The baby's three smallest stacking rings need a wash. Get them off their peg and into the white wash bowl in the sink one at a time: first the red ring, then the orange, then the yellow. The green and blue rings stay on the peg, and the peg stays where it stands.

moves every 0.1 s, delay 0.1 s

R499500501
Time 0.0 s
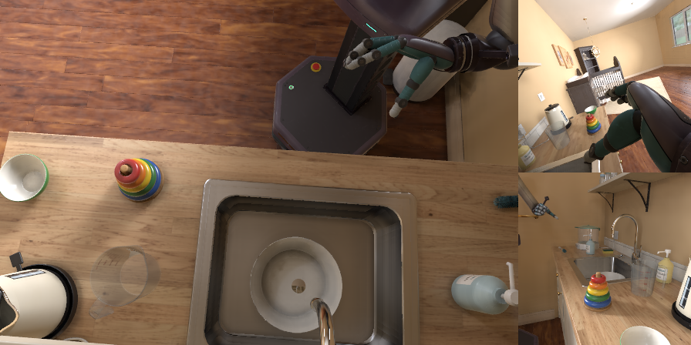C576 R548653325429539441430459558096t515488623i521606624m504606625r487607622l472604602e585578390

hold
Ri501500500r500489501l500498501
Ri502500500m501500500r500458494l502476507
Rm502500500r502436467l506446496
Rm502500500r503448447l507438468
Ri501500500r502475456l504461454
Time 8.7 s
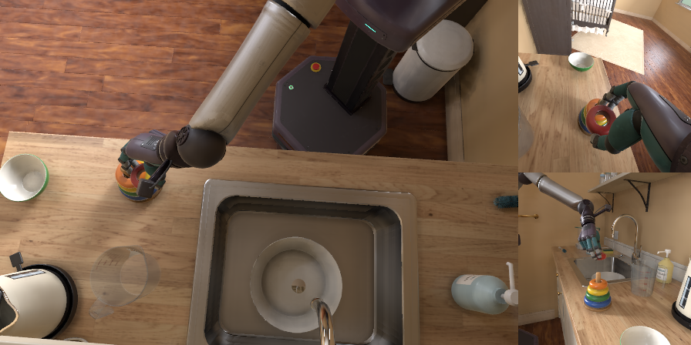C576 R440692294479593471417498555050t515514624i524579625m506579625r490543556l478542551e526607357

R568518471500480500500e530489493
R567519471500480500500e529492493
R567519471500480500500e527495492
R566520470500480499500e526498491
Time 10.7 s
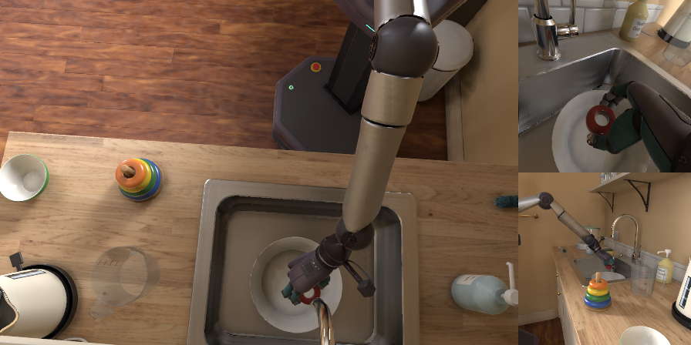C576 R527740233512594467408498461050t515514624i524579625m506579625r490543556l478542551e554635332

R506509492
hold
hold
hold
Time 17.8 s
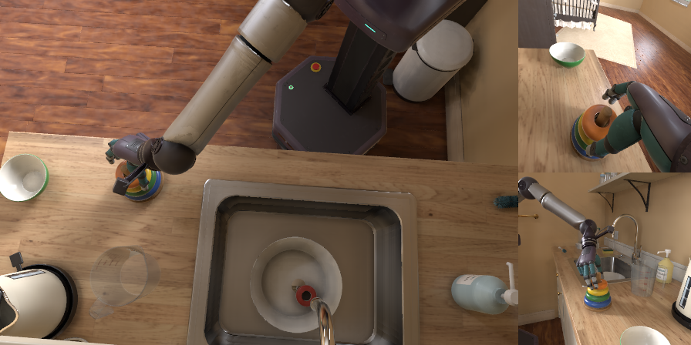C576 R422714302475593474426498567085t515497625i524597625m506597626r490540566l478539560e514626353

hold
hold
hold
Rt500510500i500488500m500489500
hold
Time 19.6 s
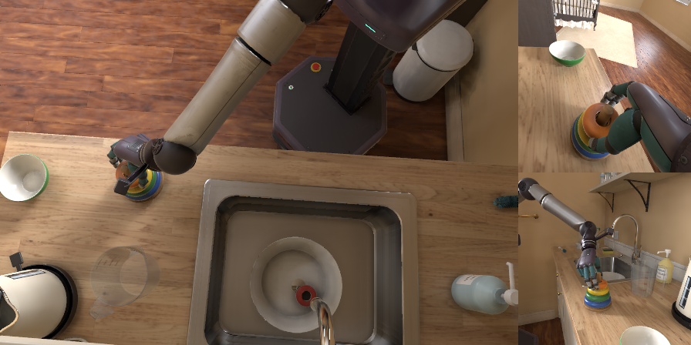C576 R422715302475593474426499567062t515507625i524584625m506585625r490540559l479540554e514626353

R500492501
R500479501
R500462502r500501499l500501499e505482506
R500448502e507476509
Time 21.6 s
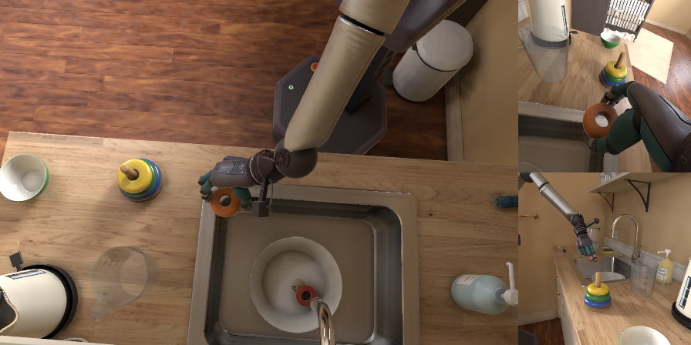C576 R481708283487593466405498531062t514507625i524584625m506584625r490543556l478542551e547602352

R549536466500486500500
R546539463500485500500
R541541460500485500500
R536544458499485500500e512542473
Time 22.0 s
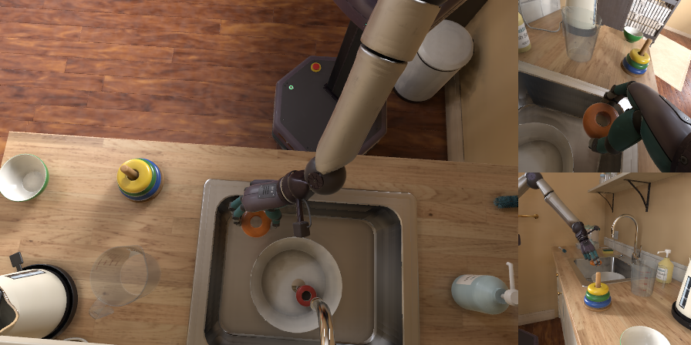C576 R497720272493593465401498516062t514507625i524584625m506584625r490543556l478542551e553609345

R532545456499486500500e509546474
R528546454499486500500e505551475
R525545454500488500500e500555477
R523545455500491500500
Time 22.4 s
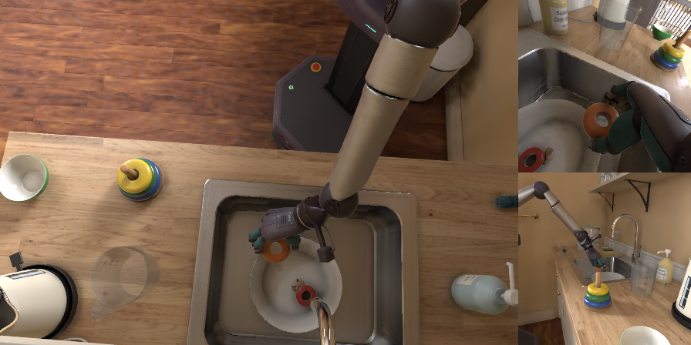C576 R507734258498593464400498500062t514507625i524584625m506584625r490543556l478542551e556623337

R520540460
R516532468499497499500
R511522478
hold
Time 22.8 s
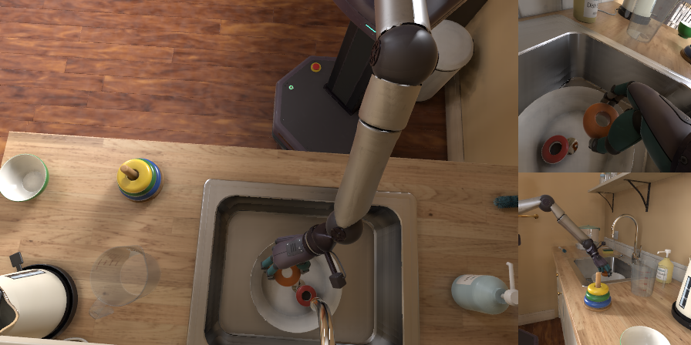C576 R514748244501594465400498492062t514507625i524584625m506584625r490543556l478542551e555640331

Rt502517499
hold
hold
hold
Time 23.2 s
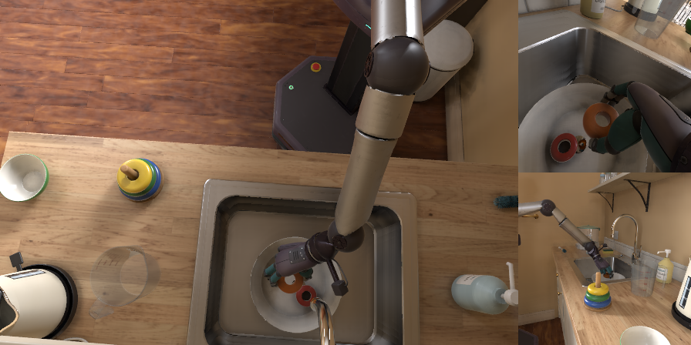C576 R516751241502593464400499492062t515507625i524584625m506584625r490543556l478542551e555645330

R501511500499500501500
R500524500
R501542500
R500552501
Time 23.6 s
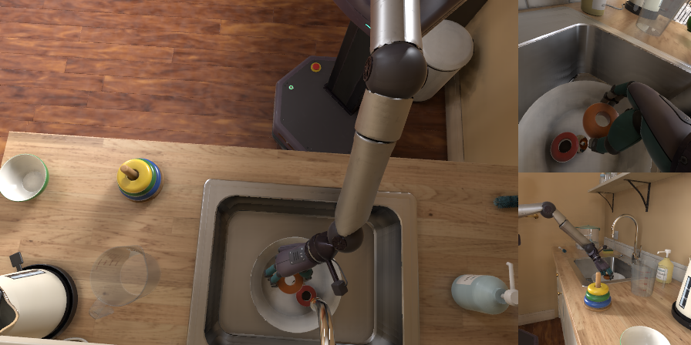C576 R516755241502593464400498491062t515507625i524584625m506584625r490543556l478542551e555648330

R500552502e501555498
R500545502
R500534502
R500525502
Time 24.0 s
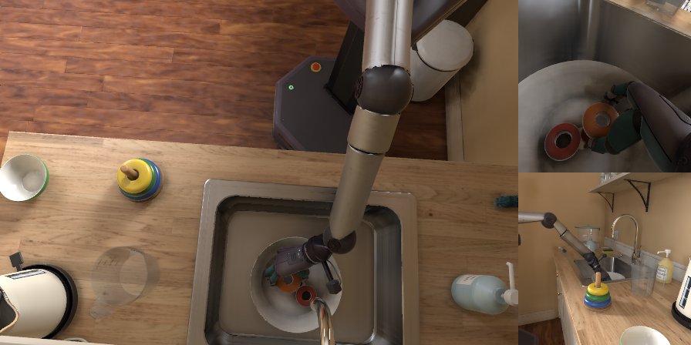C576 R516771241501593464400498492062t515507625i524584625m506584625r490543556l478542551e555663329

R500515502
hold
hold
hold
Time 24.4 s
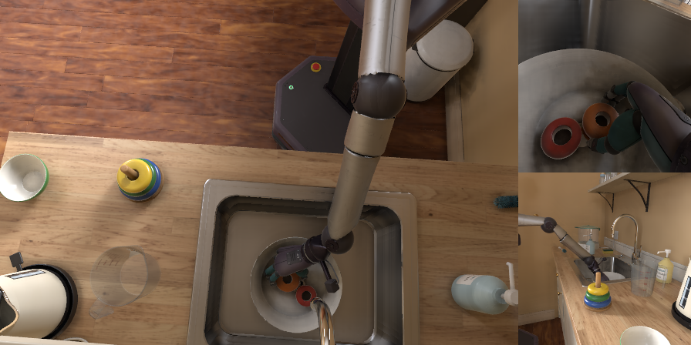C576 R516776241501593464400498492062t515507625i524584625m506584625r490543556l478542551e555670330

hold
Rt500509500i500496500m500496500
R500501501500500500500t501500500i500499500m500499500
R500500501t500498500i500502500m500502500
R500498501t500496500i500504500m500505500
R500492502t500490500i500513500m500513500r500499502l500499501
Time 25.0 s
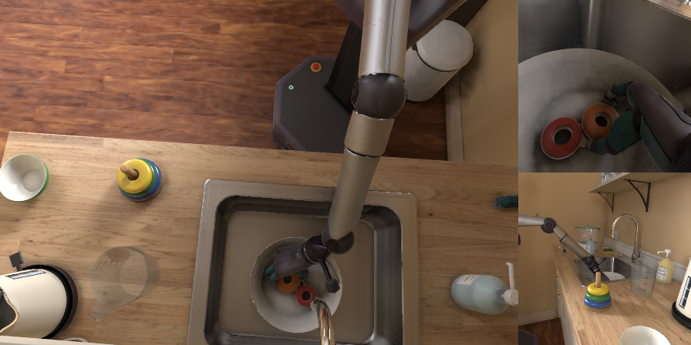C576 R516776241501593464400498492066t516504625i524585625m506585625r490543556l478542551e555671330

R500484502t500482498i500517500m500523500r500497503l501497503
R500471502t500488499i500513500m500518500r500498506l501498505
R500458501m500508500r500499504l500499503
R499446503i500502499r500500503l500500502e503448499
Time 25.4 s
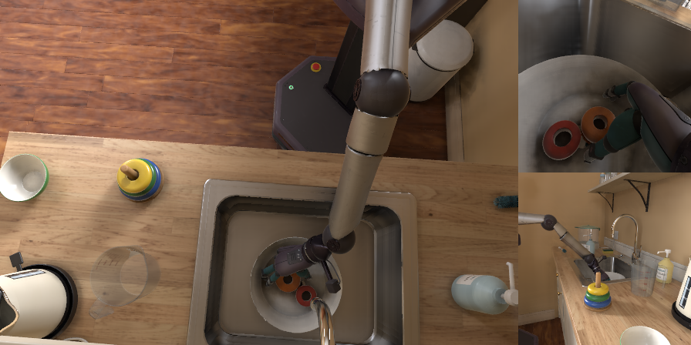C576 R516771241501593464400498492096t515489623i524602625m506607626r490540561l479539555e555666329

R497437507m500498499r500500502l500500502e504439502
R493434518500501500500m500498499r500500502
R488435530500502500500m500499500r500500502
R483440540500505500500r500500502l500500502
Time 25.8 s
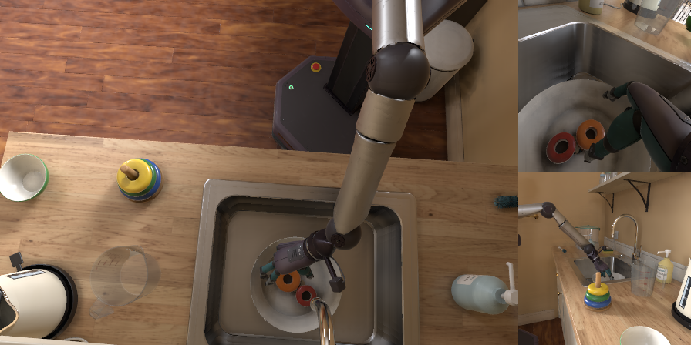C576 R514752243501593463400498492096t515489623i524600626m506604625r490540563l478539557e556648329

R479445547501509500500r500500502
R478448550501512500500r500500502e502442521
R476450551501515500500l501500501
R474451550500516500500
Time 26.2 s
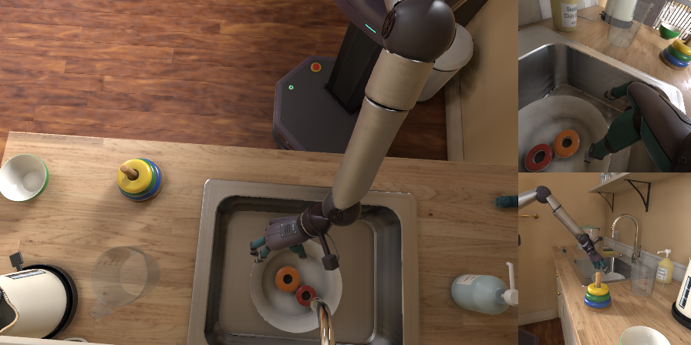C576 R508735257497593464400498501096t515489623i524600626m506604625r490540566l478539559e557626335

R469452549500516500500
R463454547500516500500
R458455543501516500500e485466525
R453458539501516500500
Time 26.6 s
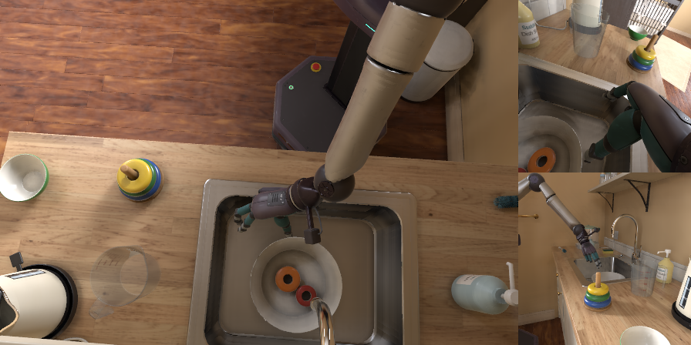C576 R498720272491593464402498518096t515489623i524600626m506604625r490540566l479539559e555611343

R449460534501516500500
R444463530500516500500
R440466526500516500500
R437469522500516500500e471499510
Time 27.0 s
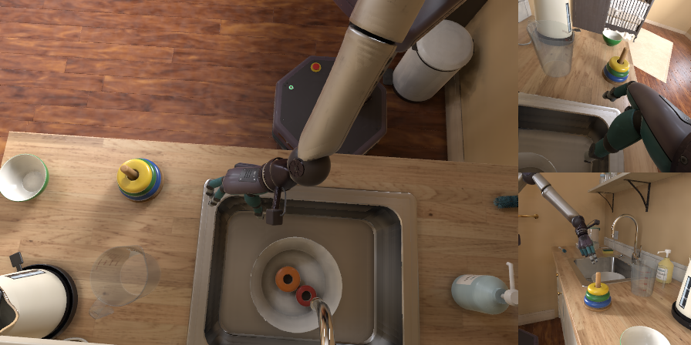C576 R481708282485593467406498535096t515489623i524600626m506604625r490540566l479539559e549603350

R435471519500516500500e470505507
R433473517500516500500e469511504
R432476517500516500500e466515502
R431480519500516500500e465519501
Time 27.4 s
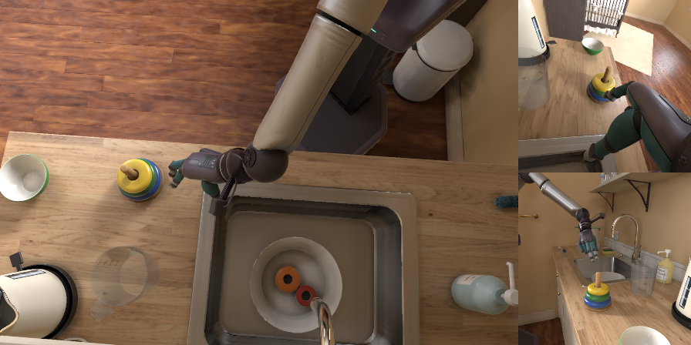C576 R461699288480593470414498551096t515489623i524600626m506604625r490540566l479539559e539604353

R432485521500515500500e464523500
R434492524500513500500
R438499526500510500500
R449504526500507500500
